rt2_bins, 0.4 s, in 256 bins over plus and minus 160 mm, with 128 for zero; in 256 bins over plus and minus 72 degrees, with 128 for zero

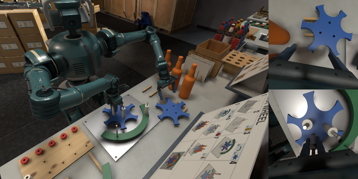R 331 -17 92, 0 1 -100, 100 -9 0, 20. L 490 341 63, 41 -4 -91, -26 -96 -7, 110. Base. Camera 765 -373 724, -48 59 -65, 76 65 3

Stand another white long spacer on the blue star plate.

0 128 128 127 128 128 128 144 128 128 128 128 128 128 0 128 128 128
